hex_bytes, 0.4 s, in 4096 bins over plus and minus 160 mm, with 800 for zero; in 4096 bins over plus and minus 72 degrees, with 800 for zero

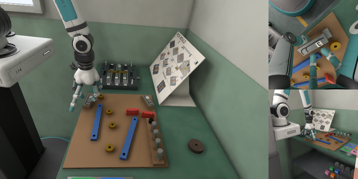R -176 453 587, 0 100 0, 100 0 -4, 41, tips 0 -29 147, 113 -36 129, 17 23 147, -17 23 147, -112 -36 130. Base. Camera 502, 4 56 83, 100 -8 0

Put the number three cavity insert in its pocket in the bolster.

7FB8068C6800800800BD5800800800800800800800800800800800800800800800800800800
